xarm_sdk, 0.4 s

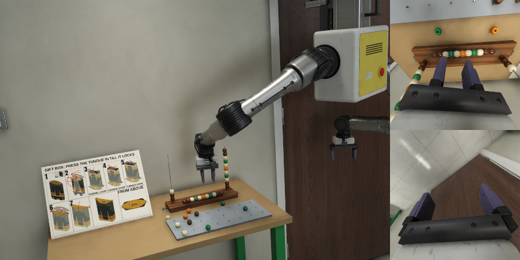R 140 -220 850, 0 0 -100, 78 62 0, 94. L 442 444 888, 1 0 -100, 63 78 0, 34. Base. Camera -705 1537 1503, 72 -65 -24, -69 -72 -9
right.set_servo_cartesian([140.4, -220.0, 849.7, 179.8, -0.1, 128.4])
right.set_gripper_position(850)
left.set_servo_cartesian([442.0, 444.0, 888.1, 179.7, 0.2, 141.1])
left.set_gripper_position(308)
base.move(0.0, 0.0, 0.0)

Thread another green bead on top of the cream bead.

right.set_servo_cartesian([140.2, -220.1, 849.7, 179.8, -0.1, 128.4])
left.set_servo_cartesian([392.1, 420.6, 827.6, 179.9, -0.1, 155.0])
